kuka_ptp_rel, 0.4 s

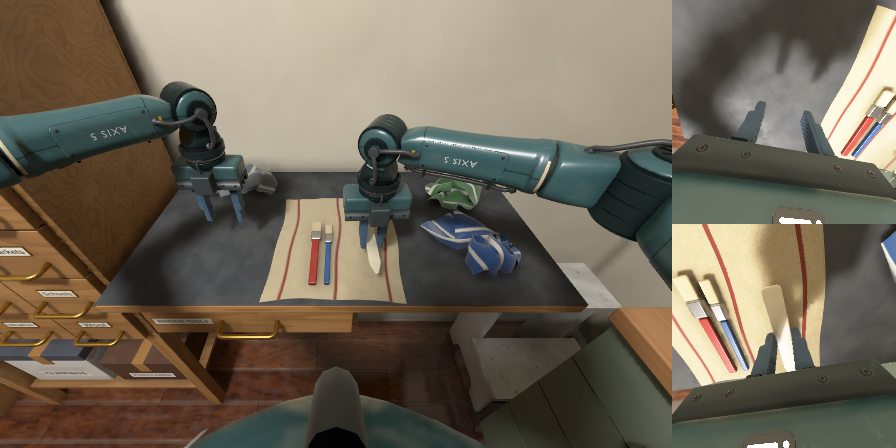R joints 89 23 -91 87 -91 88 -119, 491 -70 905, -1 0 -100, 5 -100 0, 21. L joints 95 40 -95 83 -86 89 -137, 532 222 939, 0 1 -100, -1 -100 -1, 50. Torso joints 356. Base. Head 0 42. Camera 113 0 1291, 74 0 -67, 0 -100 0

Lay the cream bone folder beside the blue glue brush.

R: PTP_REL {A1 -0.29, A2 -13.28, A3 0.26, A4 -10.62, A5 -0.21, A6 0.00, A7 4.25}
R: GRIP(13.4)
